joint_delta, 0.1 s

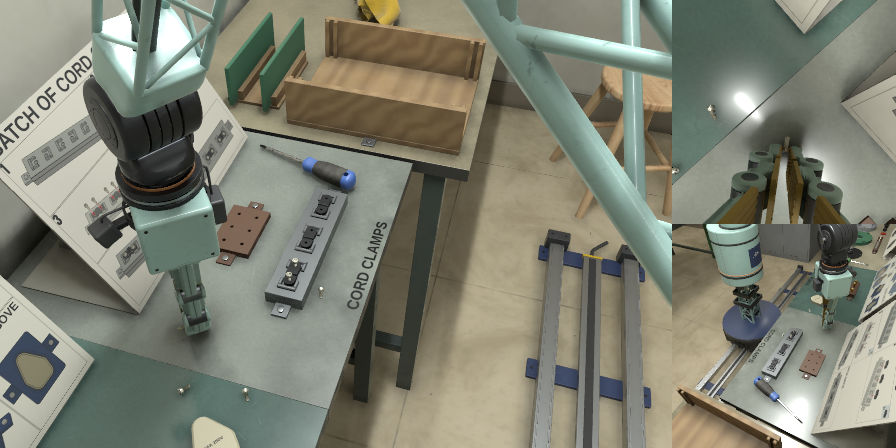R joints 30 50 100 1 29 -72, 725 -401 33, 1 0 -100, 65 -76 1, 7. Torso joints 145. Camera 394 28 726, 21 -67 -71, -96 -29 0

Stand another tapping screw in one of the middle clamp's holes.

R525485510576494569493
